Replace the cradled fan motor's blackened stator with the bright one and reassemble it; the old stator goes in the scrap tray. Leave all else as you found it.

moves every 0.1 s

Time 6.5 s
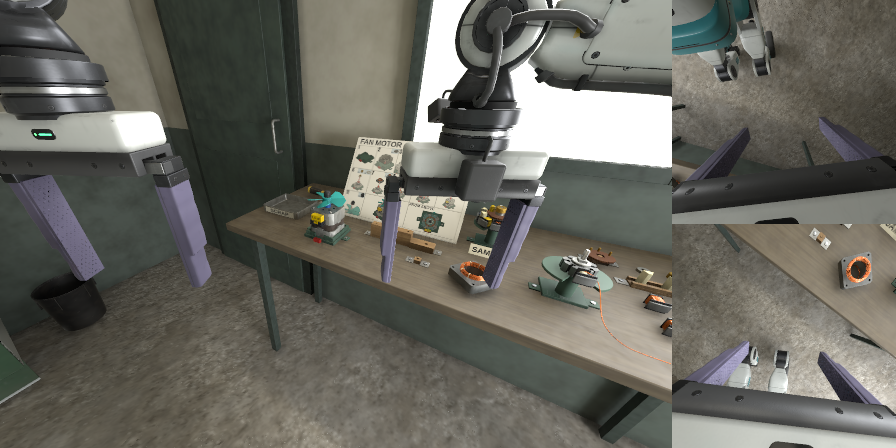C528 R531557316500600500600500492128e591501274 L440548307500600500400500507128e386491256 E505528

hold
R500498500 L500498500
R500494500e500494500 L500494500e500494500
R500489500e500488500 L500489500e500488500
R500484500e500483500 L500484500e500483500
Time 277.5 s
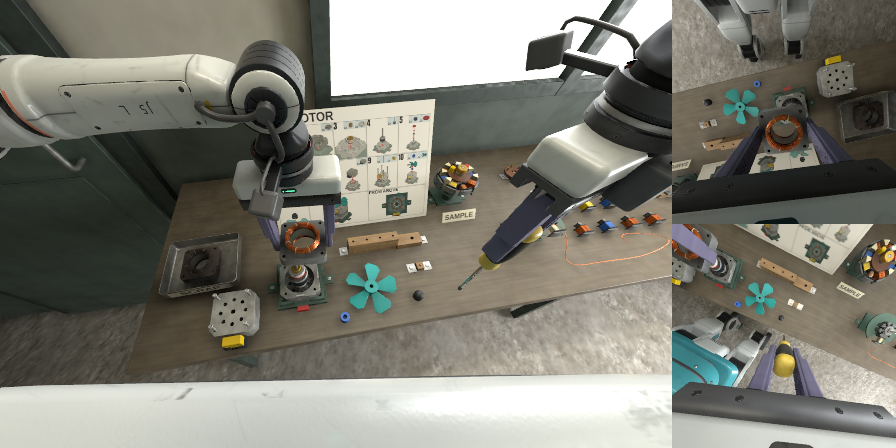C554 R552572293500600499590500543029e621523271 L481596309500600500400500490080e407530299 E499554

R501499499 B500500524
B500500511
L501497500
R501500499
hold
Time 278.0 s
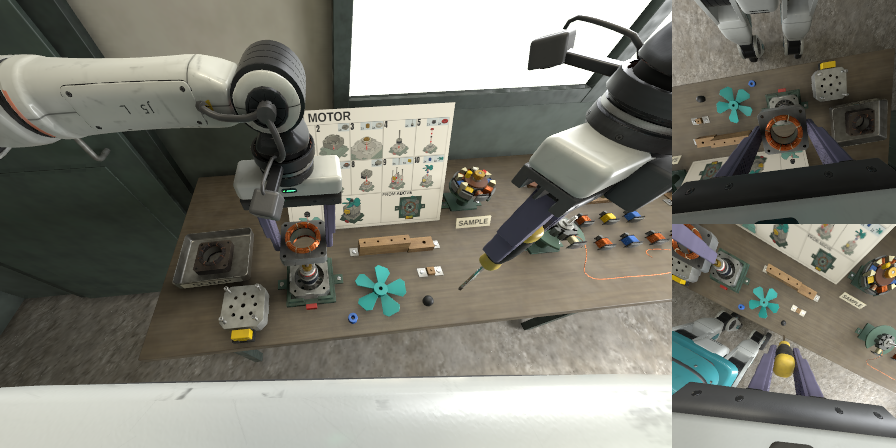C554 R552572293500600500590500543029e622523270 L481596309500600500400500490080e407530299 E499554

hold
L498508499
L497520498
L498527498
L499528500
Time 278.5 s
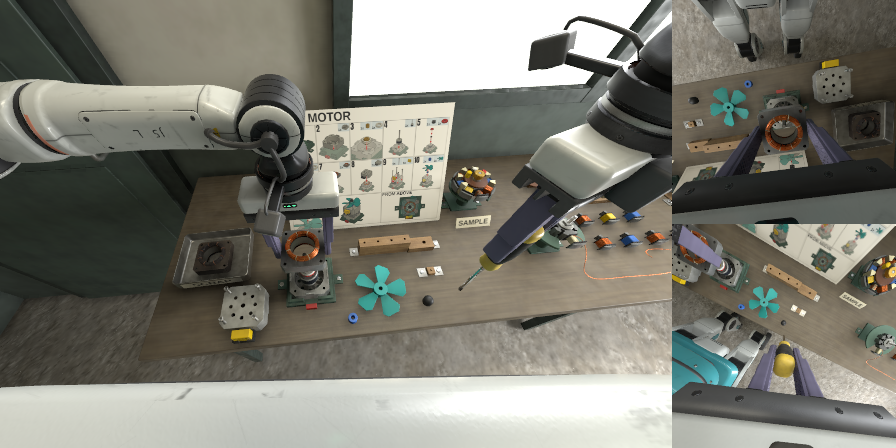C554 R552572293500600500590500543029e622523270 L481604309500600500400500490080e406534299 E499554

L500525500
L501519500
L500509500
L500501499
hold
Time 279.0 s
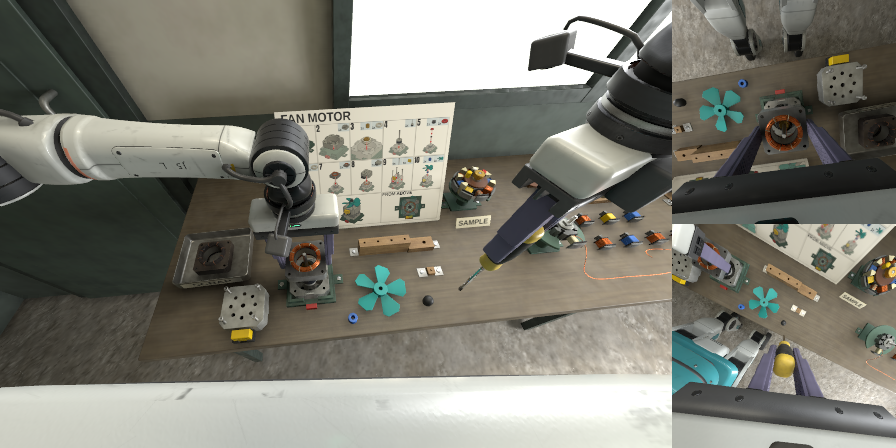C554 R552572293500600500590500543029e622523270 L481614309500600500400500490080e406539299 E499554

hold
hold
L500502499500499500500
L500507499
L499512499
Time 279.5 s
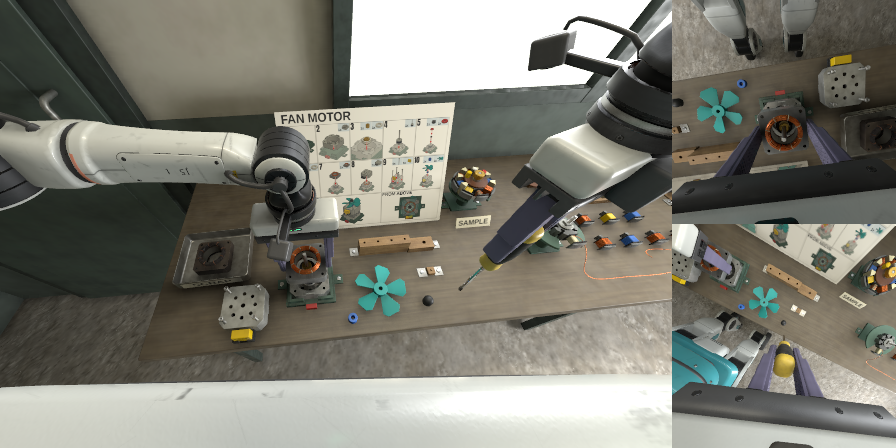C554 R552572293500600500590500543029e622523270 L481617308500600500401500489080e406540299 E499554

L500514500
L500514500
L500511499
L500505499
L501499500500499500500
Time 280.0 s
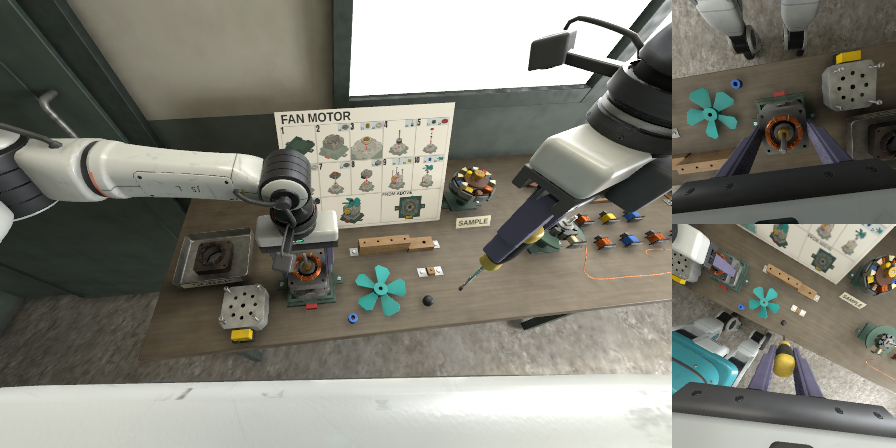C554 R552572293500600500590500543029e622523270 L480623308500600500401500489080e407544298 E499554

hold
L500497500
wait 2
L500502500
L500507500
L500509499
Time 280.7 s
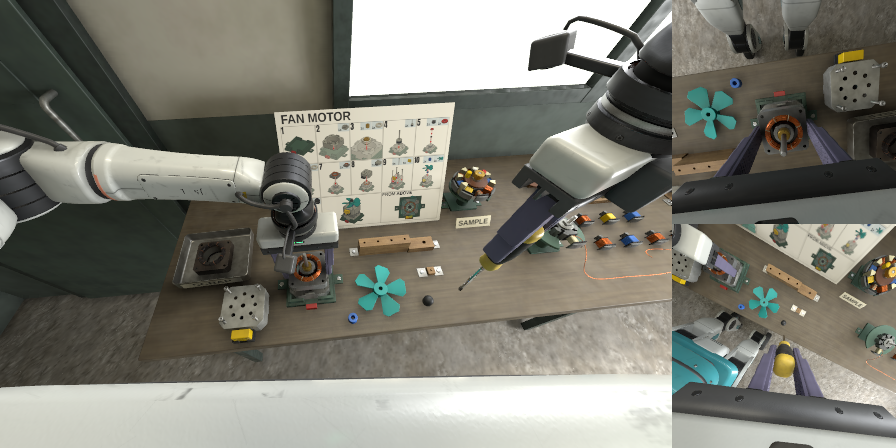C554 R552572293500600500590500543029e622523270 L480625308500600500401500489080e407546298 E499554

L500508499
L500506500
L500503500
L500501499
hold
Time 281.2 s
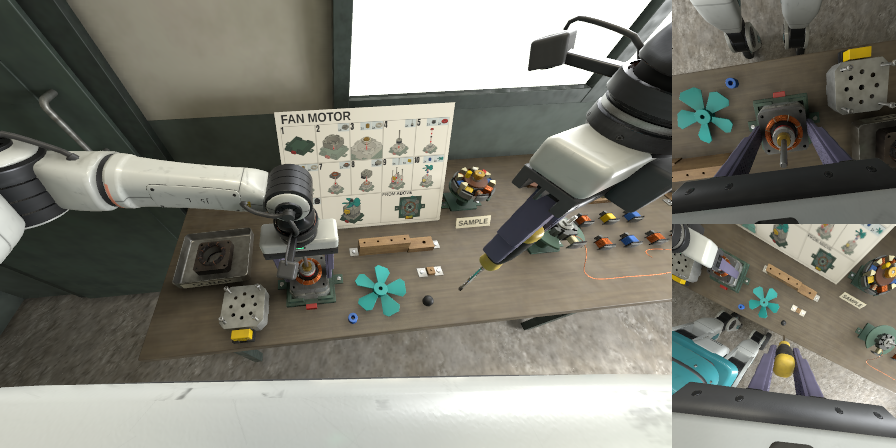C554 R552572293500600500590500543029e622523270 L480629308500600500401500489080e407548298 E499554

hold
L500501500500500500514
hold
hold
hold
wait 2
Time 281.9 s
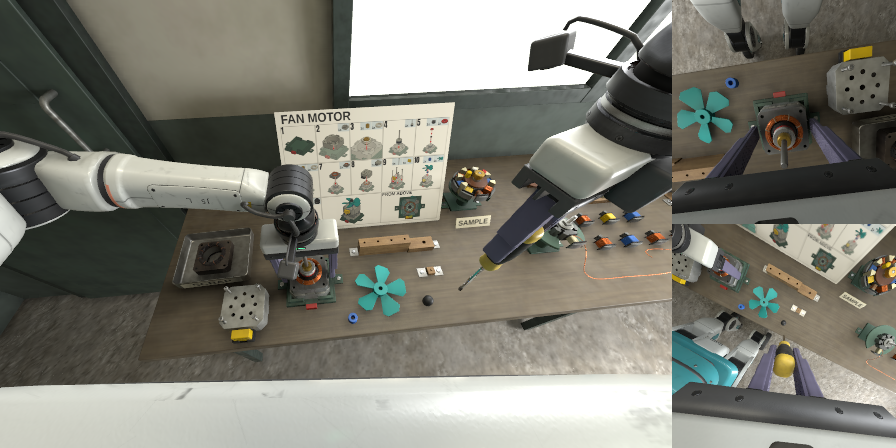C554 R552572293500600500590500543029e622523271 L481630308500600500401500489094e407548298 E499554

L500493500
L500482500
L500469500
L499458500
L499452499
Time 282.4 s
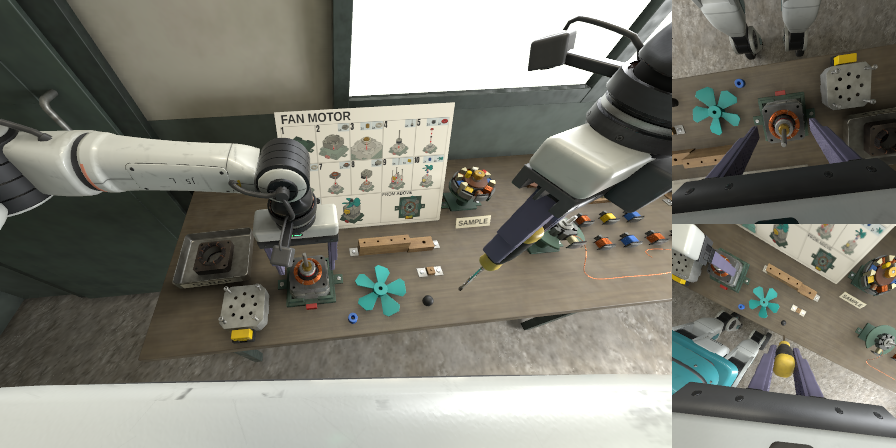C554 R552572293500600500590500543029e622523271 L481620308500600500401500489094e406541298 E499554

L498452498
L487463493499500501504e489478495
L470482484e472486486
L459496478500500500507
L455500476
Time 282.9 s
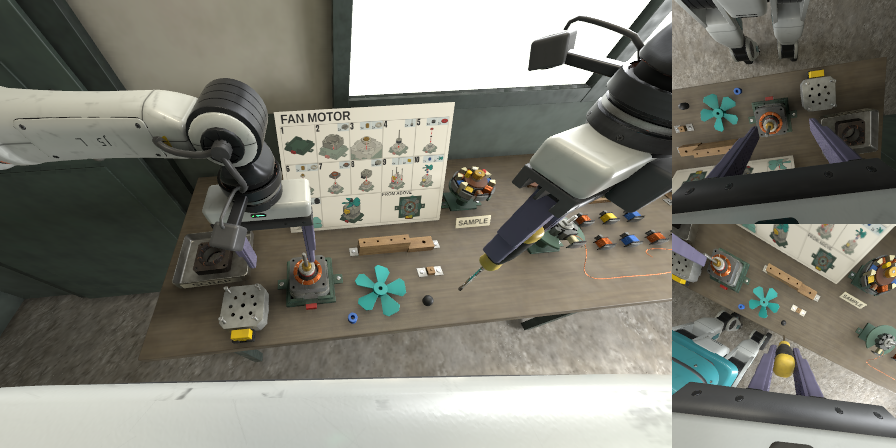C554 R552572293500600500590500543029e622523270 L469601302500600500401500489097e394532292 E499554

L456503477500500500508
L458507477
L464518481
L474532487
L485536492
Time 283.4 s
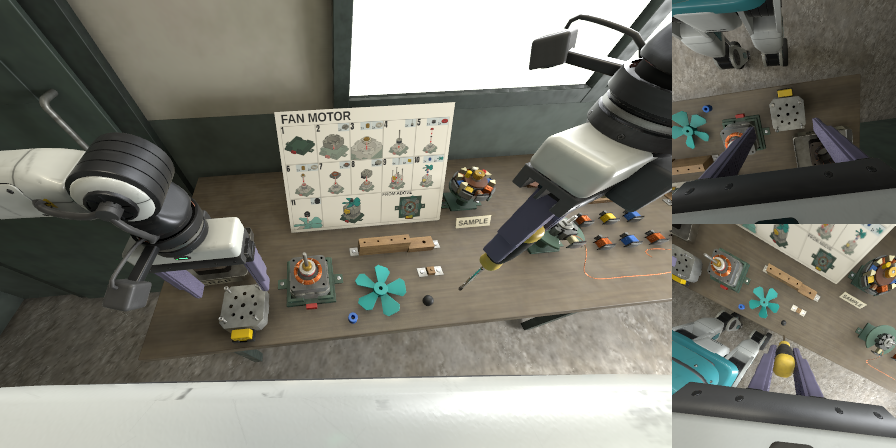C554 R552572293500600500590500543029e622523271 L449609291501600501401501489105e375537275 E499554

L495529497
L499518499
L500508500
hold
hold
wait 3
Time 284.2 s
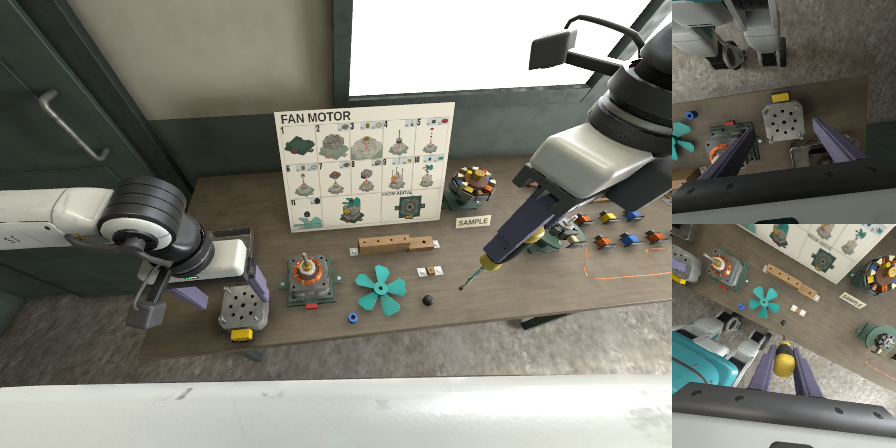C554 R552572293500600500590500543029e622523271 L447618290500600500401500489105e374542274 E499554

hold
L500499501
hold
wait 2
L500509501500500500497
L500519502500500500494e504505503
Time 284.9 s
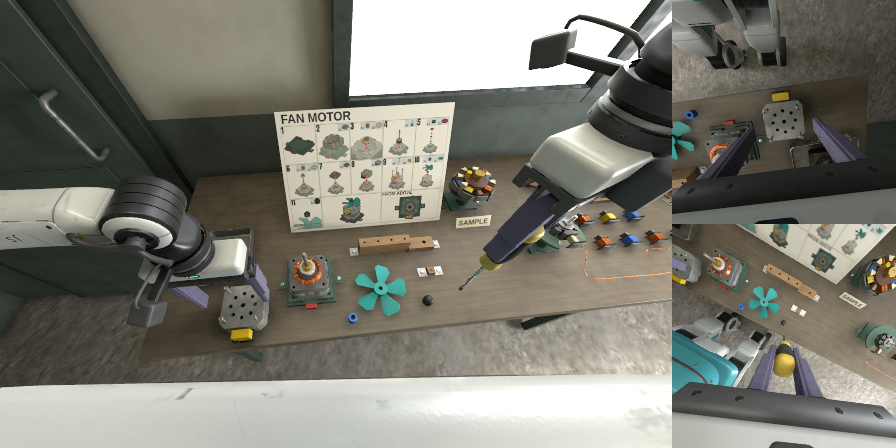C554 R552572293500600500590500543029e622523271 L447619291500600500401500489105e375542274 E499554

L500526501
L500529501500501500500
L500526501
L500521500
L500516500
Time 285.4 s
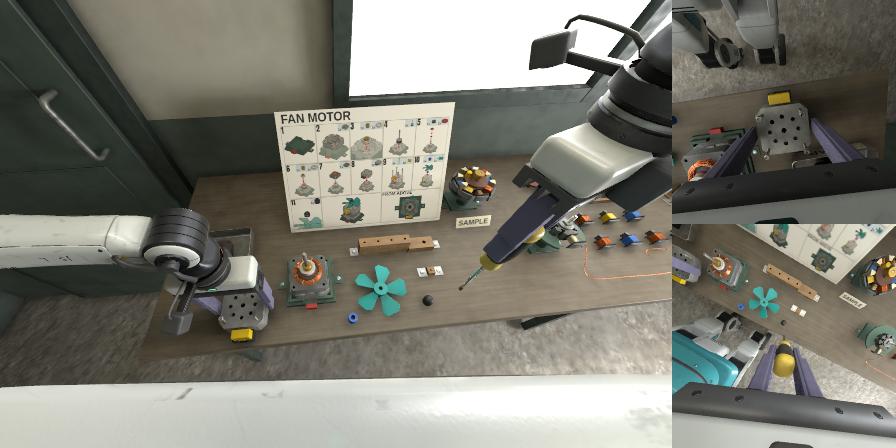C554 R552572293500600500590500543029e622523271 L447633291500600500401500490099e376548275 E499554

L500512500
L500507500
hold
hold
L500499500500500500476
hold
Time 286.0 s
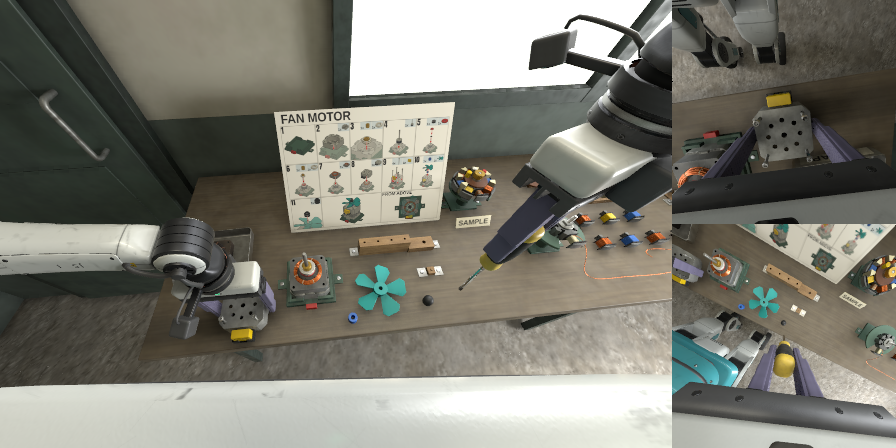C554 R552572293500600500590500543029e622523271 L447637291500600500401500490099e377549275 E499554

L500500500
hold
hold
hold
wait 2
L500490500
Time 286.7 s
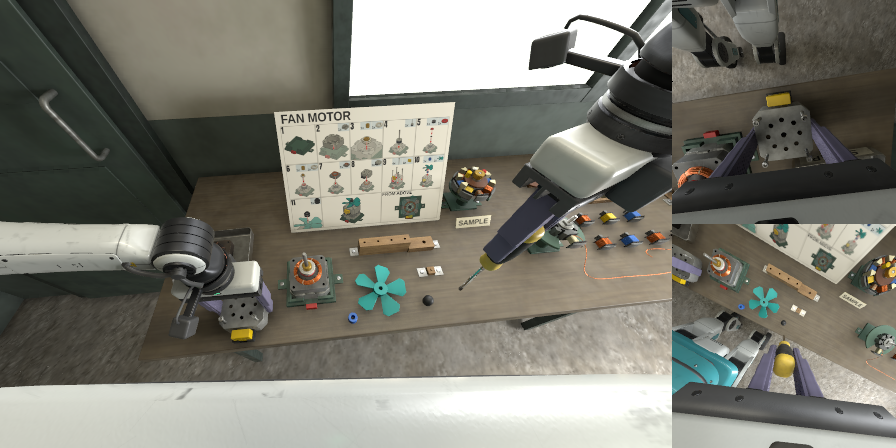C554 R552572293500600500590500543029e622523271 L447637291500600500401500489087e377549275 E499554

L500479500
L500471500
L500466500
L500458501
L501451500
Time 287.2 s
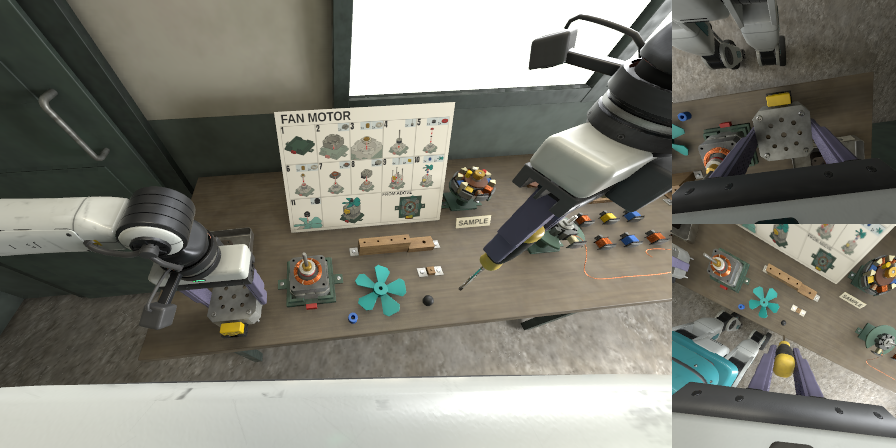C554 R552572293500600500590500543029e622523270 L447620291500600500401500489087e375542274 E499554

L501448500e499474501
Re500499500 L504449502e503474504
L516455509e513479516
L529465515e526480528
L539479521
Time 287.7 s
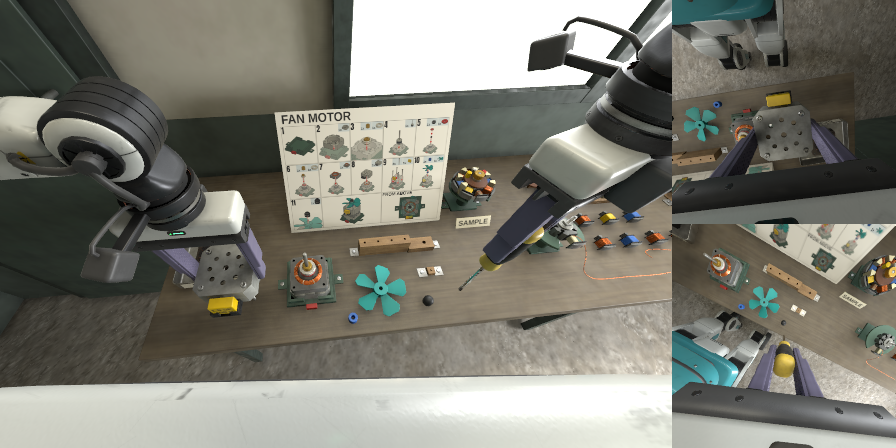C554 R552572293500600500590500543029e622523271 L454595295500600500401500489087e381530281 E499554

L545491523500499500500
L547498524
L546501523
L536508518
L523516513
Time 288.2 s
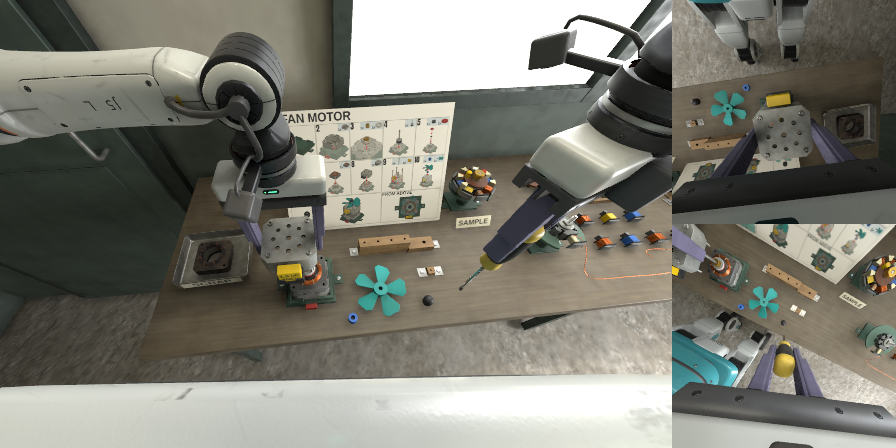C554 R552572293500600500590500543029e621523271 L477595307499600499401499489087e404528297 E499554

L511525507
L503531502
L500528500
L499521500
L500511500
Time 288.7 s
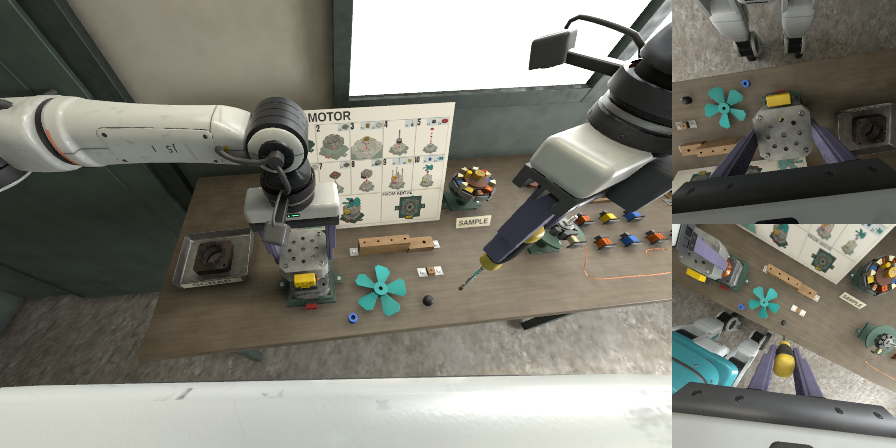C554 R552572293500600500590500543029e622523270 L480609309500600500401500489087e406536299 E499554

hold
hold
hold
hold
L500501501
L499504502
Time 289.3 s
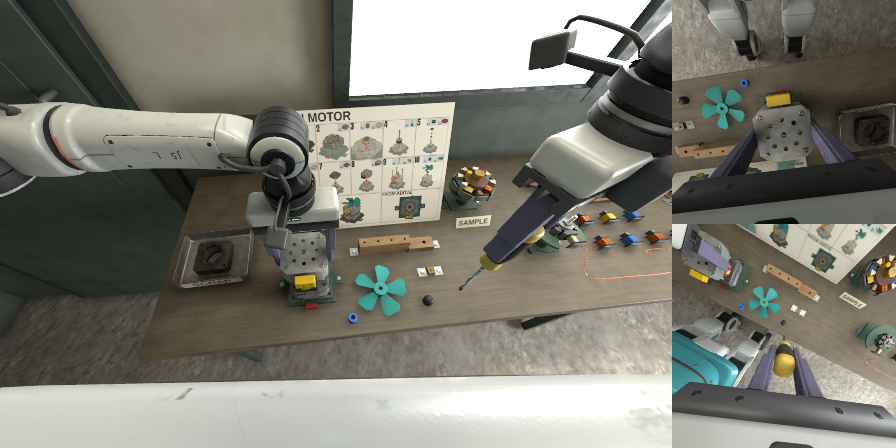C554 R552572293500600500590500543029e622523271 L480611309500600500401500489087e406537299 E499554

L500507501
L500509500
L500509499
L500508500
L500504500
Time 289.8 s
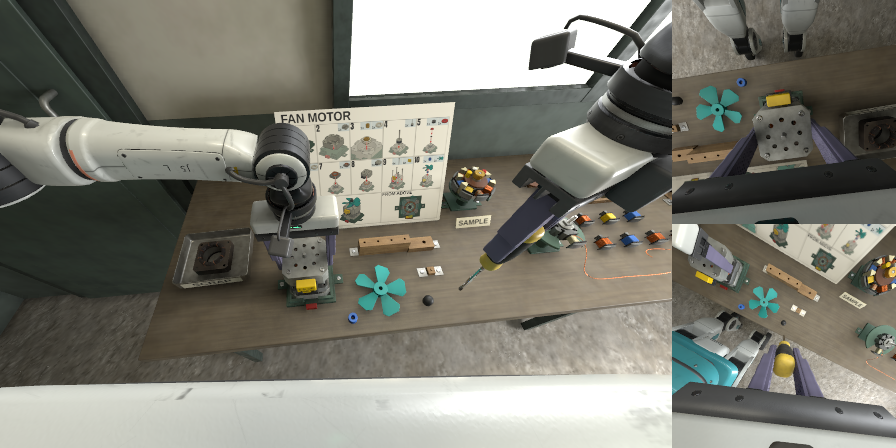C554 R552572293500600500590500543029e622523270 L480616309500600500401500489087e407540299 E499554

hold
hold
L500499500
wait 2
L500501499
L500504499e499498500
L500508500
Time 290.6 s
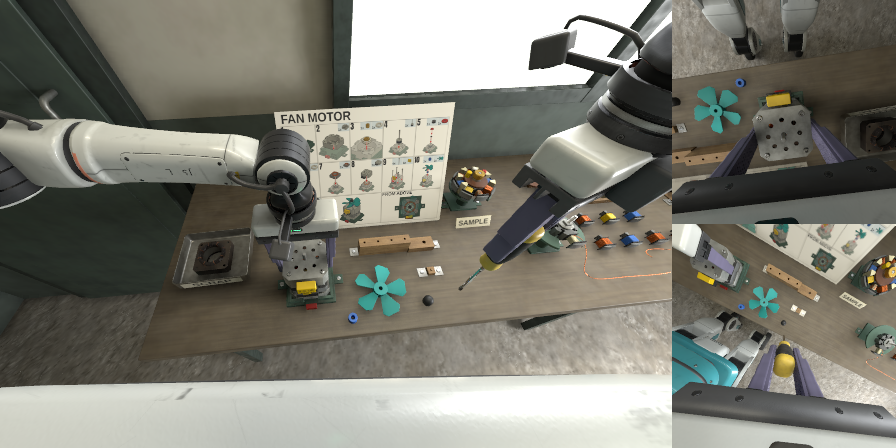C554 R552572293500600500590500543029e622523271 L480618309500600500401500489087e407540299 E499554

L500509500
L500510500
L500510500
L500508500
L500506500
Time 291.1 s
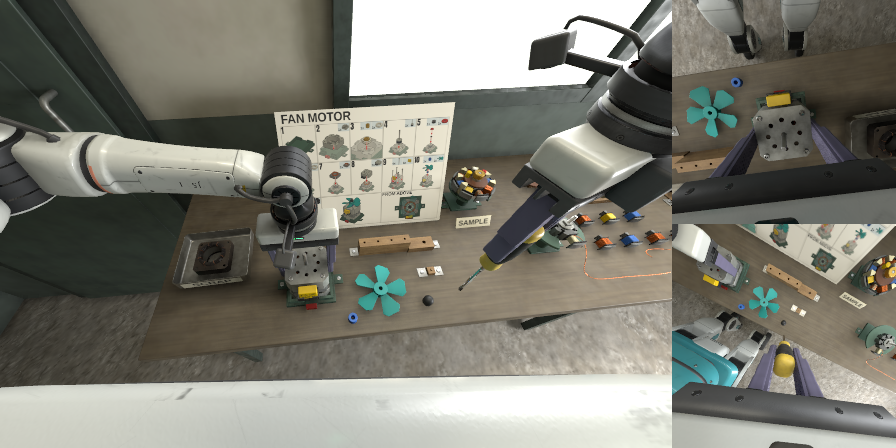C554 R552572293500600500590500543029e622523271 L480623309500600500401500489087e407543299 E499554

hold
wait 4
L500502500500500500516
L500499500
L500488500
R498500500 L500472500
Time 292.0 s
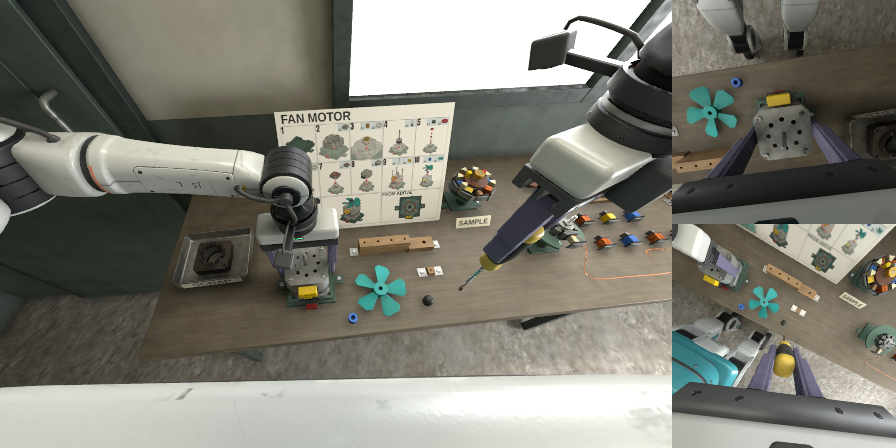C554 R552572293500600500590500543029e622523270 L480623309500600500401500489093e407542299 E499554

R487499501 L499458500
R474499504 L497452500499498500500
R461500506 L486462498495489499500
R452500507e464487537 L473475496490480498500
R448499507e458487536 L465484495488475496500
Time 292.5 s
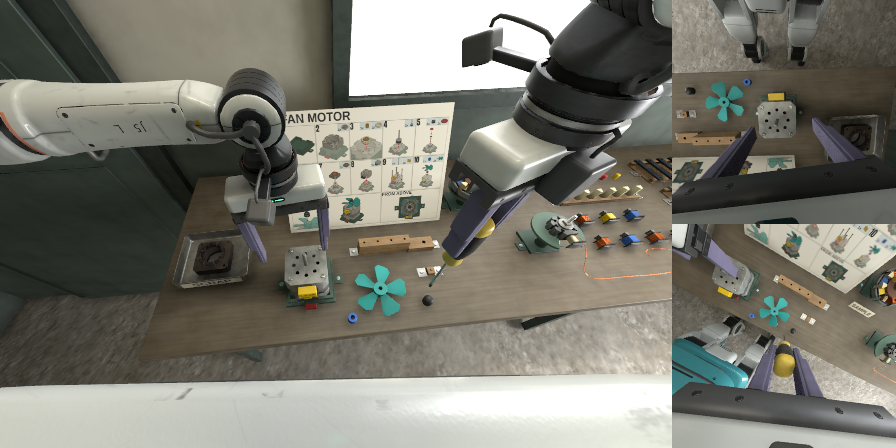C554 R536572295501600499590500543029e609519285 L474601308502600493404500473103e399533296 E499554

R448499507501500501500e455489532 L464489495487473494500
R449500507e454490527 L468491494487473493500
R449500508e452491523 L472491494486474492500
R449500508e450494520 L479491493485476489500
R450500507500498501500e451496516 L486492492485477486500
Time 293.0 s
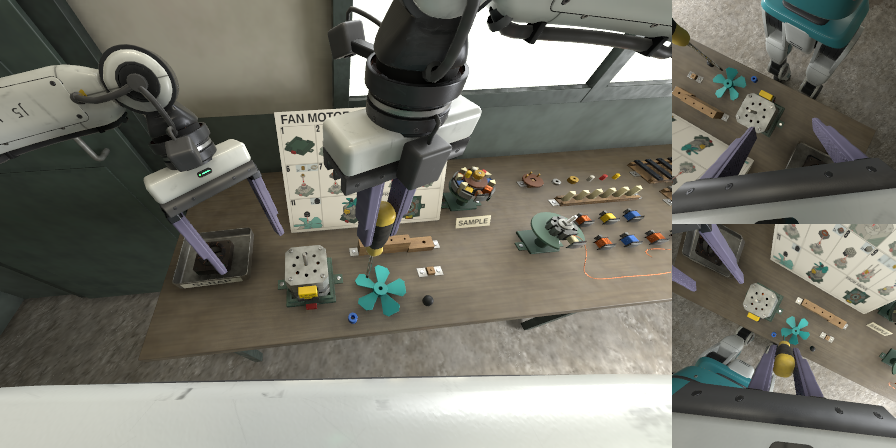C554 R510572298501600500590500543029e582514300 L459596305522594476426500433103e379536279 E499554

R459502505500488501500e461499511 L491492492486479483500
R469504504501477501500 L494491492487480481503
R478506504501470501500 L497490493488480480500
R483507503500468501500 L498490493489481479505
R488506502500473500500 L499489494491482477500
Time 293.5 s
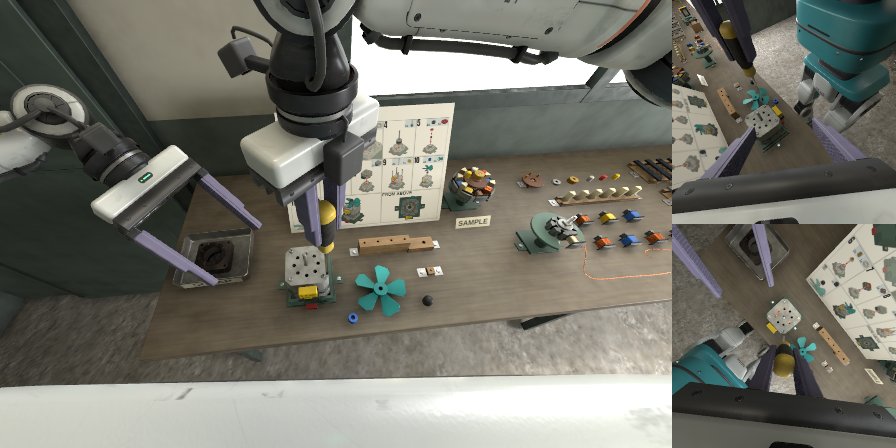C554 R491575301500600500564500577029e566517304 L455590301568568473462500407103e365542258 E499554

R493504501500481500500 L500489494492482476506
R497502500501490500500 L500489495494482476500
L499488495496483476500
R500500500 L499488496497483475500
L499488497499483475500
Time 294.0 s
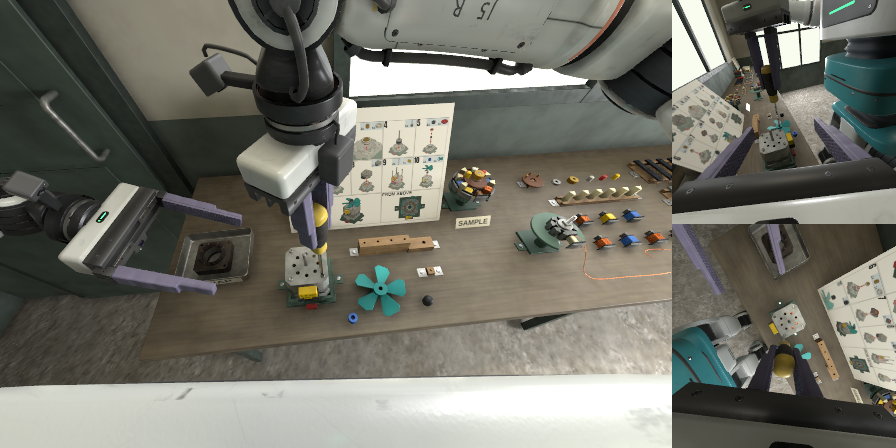C554 R489576301500600501549499587029e563518305 L454584298596527496496500400109e359541236 E499554

L498491498500487480500
L498493499501491486503
L499496500500495493500
hold
hold
